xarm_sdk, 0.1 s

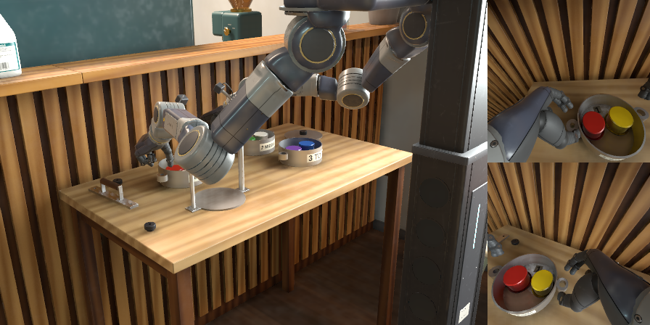R 671 30 87, -3 46 -89, 100 4 -1, 44, tips 15 17 124, 24 76 125, 6 76 125, -10 40 66, -21 39 60. L 640 212 86, 19 -43 -88, -92 -38 -1, 44, tips 15 -17 124, 24 -76 125, 6 -76 125, -10 -40 66, -21 -39 60. Base. Camera -542 967 579, 69 -63 -34, -68 -73 -2
right.set_servo_cartesian([671.3, 30.3, 86.9, -179.2, -27.1, 92.0])
right.set_gripper_position(389)
right.move_thumb(14.9, 17.5, 123.8)
right.move_index(23.8, 76.4, 125.3)
right.move_middle(6.0, 76.4, 125.1)
right.move_ring(-9.8, 39.9, 65.7)
right.move_little(-21.2, 38.9, 59.6)
left.set_servo_cartesian([639.8, 211.9, 85.7, -179.4, -28.0, -67.8])
left.set_gripper_position(389)
left.move_thumb(15.0, -17.3, 124.2)
left.move_index(23.7, -76.1, 125.1)
left.move_middle(6.0, -76.4, 125.0)
left.move_ring(-9.9, -40.1, 66.0)
left.move_little(-21.5, -39.1, 59.7)
base.move(0.0, 0.0, 0.0)

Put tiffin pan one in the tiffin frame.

right.set_servo_cartesian([677.0, 35.3, 85.1, -180.1, -27.7, 92.2])
right.set_gripper_position(390)
right.move_thumb(15.0, 17.3, 123.8)
right.move_little(-21.0, 38.9, 59.7)
left.set_servo_cartesian([639.5, 211.7, 85.9, -179.4, -28.0, -67.8])
left.set_gripper_position(388)
left.move_thumb(15.1, -17.8, 124.3)
left.move_index(23.6, -75.5, 125.1)
left.move_middle(5.9, -75.7, 124.9)
left.move_ring(-9.9, -40.0, 66.2)
left.move_little(-21.2, -39.1, 59.8)
base.move(0.0, -0.1, 0.0)
